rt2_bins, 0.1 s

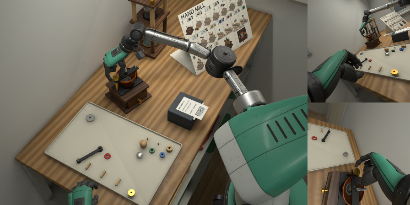R 647 -388 1017, 1 0 -100, 85 53 1, 14, tips 5 25 124, 26 66 126, 6 43 70, -9 40 63, -22 39 56. L 564 85 968, 1 -55 -83, -41 76 -51, 16, tips 15 -32 124, 21 -62 125, 4 -62 125, -13 -63 122, -28 -65 109. Base. Camera 256 473 2004, 16 -61 -78, -97 -25 -1

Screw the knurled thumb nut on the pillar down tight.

0 128 128 128 128 128 128 250 130 129 128 126 126 127 128 128 128 128 128 128 128 128 128 128 128 128 128 128 128 213 128 128 128 128 128 128 128 128 128 128 128 128 128 128 128 128 128 128
